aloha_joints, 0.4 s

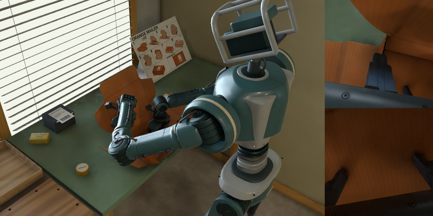R joints 44 12 -68 77 40 -85 56, 462 -31 15, 9 0 -100, 2 -100 0, 109. L joints 57 28 -71 85 48 -81 55, 544 130 105, 27 1 -96, 2 -100 0, 0. Torso joints 487. Base. Camera -379 972 1165, 50 -62 -60, -78 -63 0
[0.997, 0.481, -1.235, 1.483, 0.842, -1.406, 0.956, 0.00, 0.770, 0.205, -1.182, 1.339, 0.706, -1.488, 0.977, 0.99, 0.487, 0.000, 0.000, 0.000]

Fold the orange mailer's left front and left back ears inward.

[0.937, 0.554, -1.289, 1.650, 0.768, -1.383, 1.070, 0.01, 0.761, 0.197, -1.199, 1.303, 0.695, -1.470, 0.965, 1.00, 0.486, 0.000, 0.000, 0.000]
